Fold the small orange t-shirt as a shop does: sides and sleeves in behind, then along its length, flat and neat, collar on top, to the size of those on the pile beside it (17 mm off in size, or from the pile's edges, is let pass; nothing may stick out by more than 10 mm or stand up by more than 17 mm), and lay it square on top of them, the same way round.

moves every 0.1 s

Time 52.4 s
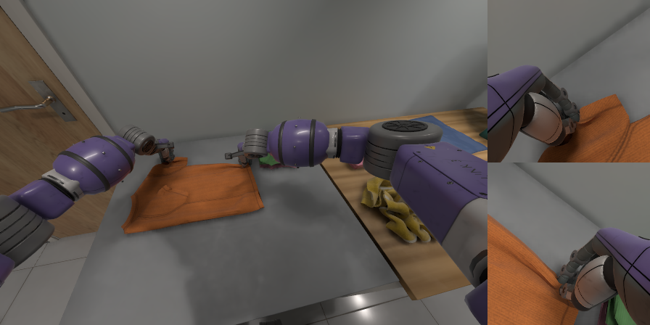C547 R501621361500600500481500598000t517544622i525555625m504554624r487550622e571550306 L424621367500600500519500402000t516451620i525446625m504449623r488450622e409561271 E489547

R500501500 L500500499500500500500
R500498500501500500500 L500494499502500500500r500501500
R500495499 L500489498504500501500
R500493499502500500500 L501486497505500501500i494517492m500506497
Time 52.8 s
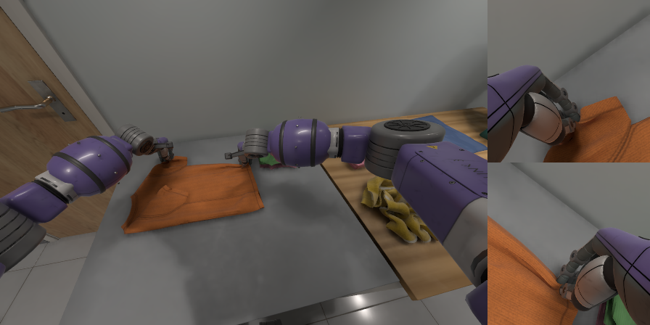C547 R501620361500600501481499598000t516545621i525555625m504554624r487550622e572550306 L424618366499600504519504402000t516450620i525446625m504449623r488451622e407561269 E489547

R500493499 L501486496505500501500e489495493
R501494499502500501500 L501486495505500501500t504481490i496519492
R501494498502500501500 L501485492505500501500
R500494497502500500500 L502485489505500501500t507481490i501520491
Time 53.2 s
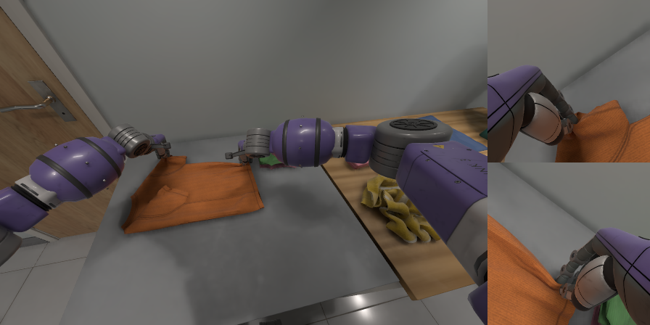C547 R501617360499600504481496598000t516545621i525555625m504554624r487550622e573549305 L424611363498599512519512403000t512449620i519444626m503449624r488451622e402559265 E489547

R500493497502500500500 L503485488506500501500i500520491
R501493497503500501500 L503486486506500501500
R501494496503500501500 L503486483506500501500
R501495495502500500500 L504487480506500501500
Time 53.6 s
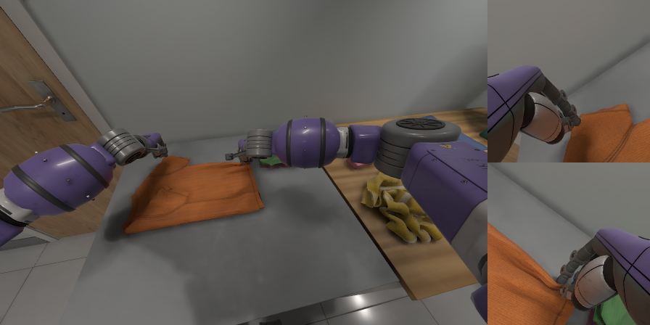C547 R501614359498600508481492598000t516545621i525555625m504554624r487550622e575549305 L426605357496598521519522404000t514448619i523449625m503449624r488451622e396559258 E489547

R501495494502500500500 L505489478506500501500r500498500
R501495494503500501500 L504490477506500501500
R501497494503500501500 L504493476505500501500
R501497494503500500500 L505496475505500501500t504486493i496514494m501506498e489499481
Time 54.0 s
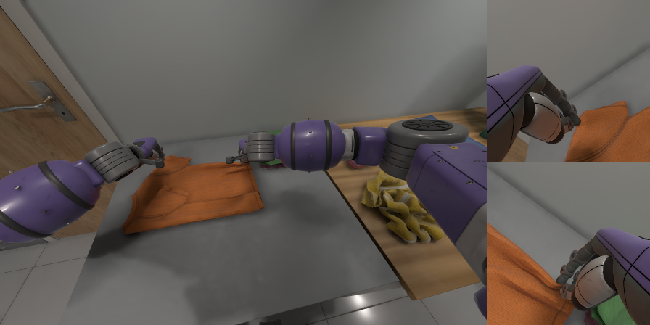C547 R502612357497599512481487597000t516545621i525555625m504554624r487550622e577549304 L427601347494595530519530407000t514448619i523449625m503449624r488449622e391560249 E489547

R501498493502500500500 L505498474505500501500t502494497i497509497m501504499e489499480
R502499493502500500500 L505500474505500501500t502502500i500505499m501501500e491501480
R502500493503500501500 L505502474505500501500t501509502i503502500m501499501e493502479
R501501494503500501500 L506504475505500501500m500499501e494503480
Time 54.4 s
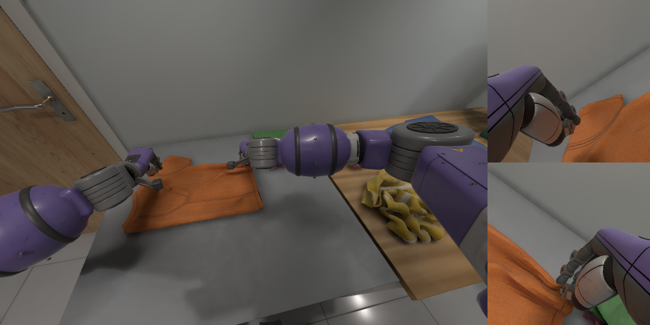C547 R502612354497599516481484597000t516545621i525555625m504554624r487550622e580549303 L429601337493593537518537409000t514451620i523447626m504449624r488449622e387560240 E489547

R501502494503500500500 L505506477505500501500
R501504494503500500500 L505509477504500501500
R501503495 L504510480504501501500
R501504496502500501500 L503512483503500501500
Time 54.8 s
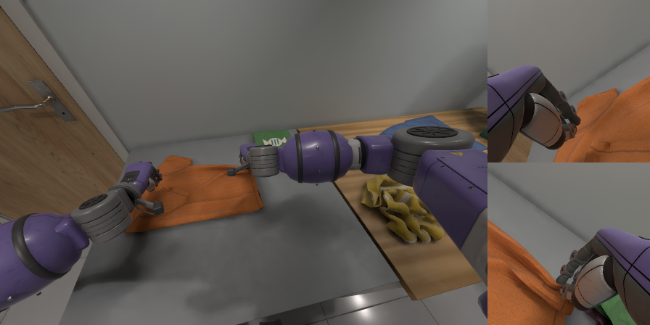C547 R503613352496598520481480596000t516545621i525555625m504554624r487550622e581551302 L431604327492590544517544412000t514457621i523447626m503448625r488449622e385562233 E489547

R499505495503500501500e498493503 L503513485503500500500
R499505495e492476510 L503513487503500500500t501490496i499507497m500503498
R498504496502499501500e483461516 L502513489502500501500t503479490i498513494m501507496
R499505497502500500500e475452518 L501513492502500501500t503478489i498514493m501507496
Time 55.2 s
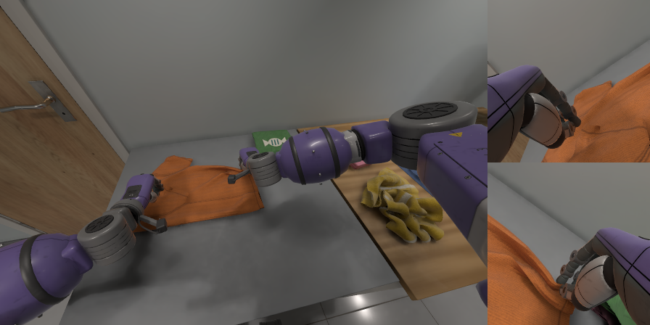C547 R502615350495597524481476595000t516545621i525555625m504554624r487550622e577542305 L433610322491588547517548414000t514452620i523450625m504449624r488449622e386564228 E489547

R499506497501500500500e463448517 L501513494t502488495i499508497m501504498
R500505498501500500500e452444513 L501512495501500500500t501498499i498501500m500502499
R505502502502501499500e455455507 L500511497501500500500t500507502i498495502m500500501
R505501503e470476503 L500510499t500507502
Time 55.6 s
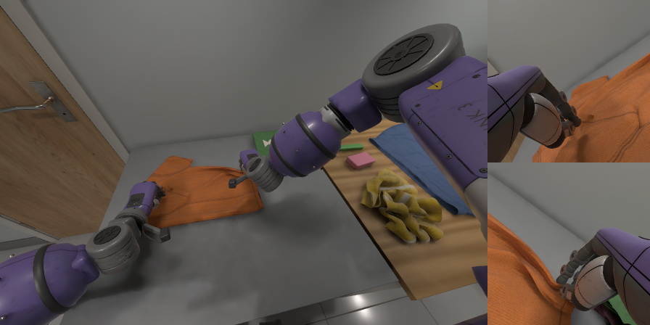C547 R502617350494596527481473594000t516545621i525555625m504554624r487550622e560521311 L433614321490587549517550415000t513453620i523449625m503448625r488449622e387567227 E489547

Re488493501 L501508499i500498501e501504500
R501500500500501500500 Lm500500499e501498500
hold
L500502500500500500500t501490496i499507497m501504498
